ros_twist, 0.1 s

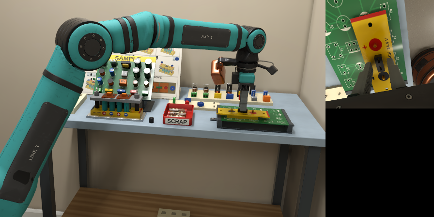R 557 -682 919, 0 0 -100, -100 2 0, 29. Camera -696 -525 1312, 94 9 -32, 10 -99 3

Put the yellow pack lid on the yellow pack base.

twist: {linear: {x: 0.005, y: 0.002, z: -0.011}, angular: {x: 0.00, y: 0.00, z: 0.00}}
gripper: {position: 0.029}
